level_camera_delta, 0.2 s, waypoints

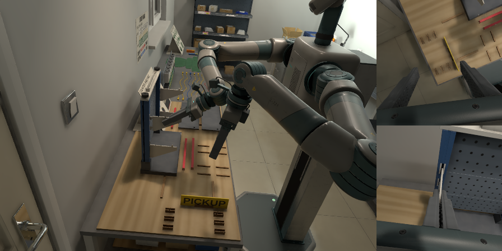R -57 557 917, -82 57 4, 4 0 100, 3. L 130 480 659, -20 98 7, 31 0 95, 90. Base. Camera 861, 4 53 85, 100 -7 0

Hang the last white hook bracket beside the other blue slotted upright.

R496500500500500500498 L500500500 B500500500
